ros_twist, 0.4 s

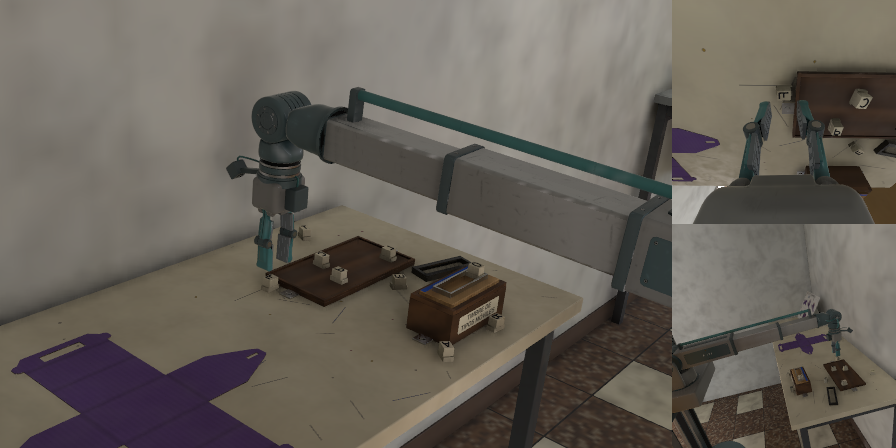R 914 46 61, 0 0 -100, 6 -100 0, 34. Base. Camera 19 989 659, 59 -71 -38, -75 -66 8

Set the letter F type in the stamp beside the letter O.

twist: {linear: {x: 0.001, y: 0.000, z: -0.057}, angular: {x: 0.00, y: 0.00, z: 0.00}}
gripper: {position: 0.034}
cmd_vel: {linear: {x: 0.000, y: 0.000}, angular: {z: 0.000}}
